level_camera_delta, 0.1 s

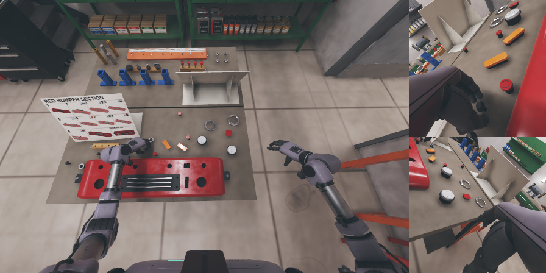R 390 733 175, -1 100 3, -57 -3 82, 96, tips 15 -12 123, 26 105 124, 5 106 125, -16 106 122, -40 102 103. L -370 848 246, 1 100 2, -56 3 -83, 30, tips 15 -24 124, 23 -70 125, 5 -70 125, -11 -40 66, -27 -37 60. Base. Head 0 69. Camera 875, 0 93 36, 100 0 0

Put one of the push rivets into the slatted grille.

R500500500t500500500i500500500m500500500r500500500 L500500500500500500498t500498500i500501500m500502500r500500500l500500500 B500500500
